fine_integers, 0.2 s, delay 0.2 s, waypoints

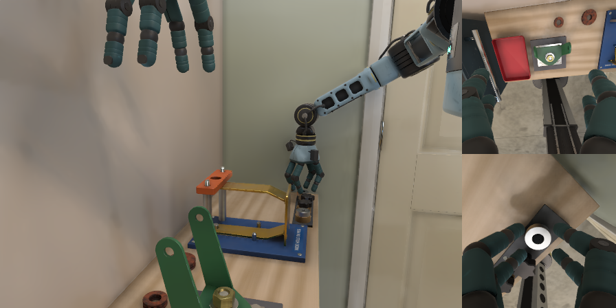R 375 -532 46, 0 0 -100, -68 -73 0, 32, tips 18 -24 131, 19 24 131, -19 25 131, -19 -24 131. L 428 141 379, 0 0 -100, 0 -100 0, 112, tips 19 66 131, 19 -66 131, -19 -66 131, -19 66 131. Base. Camera 227 471 349, 35 -91 -20, -93 -36 1
37464,-53164,4604,29201,-11509,16,3233,1839,-2420,13124,1857,2433,13102,-1857,2482,13090,-1857,-2390,13066,42815,14080,37862,-31403,-9,39,11170,1857,6611,13104,1857,-6607,13105,-1857,-6607,13104,-1857,6614,13101,0,0,0

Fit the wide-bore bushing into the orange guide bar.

37464,-53164,3604,29273,-11536,-30,3266,1838,-2415,13046,1857,2466,13077,-1857,2511,13102,-1857,-2427,13074,42831,14127,37840,-31410,-16,32,11170,1857,6611,13104,1857,-6607,13105,-1857,-6607,13104,-1857,6614,13101,20,7,5
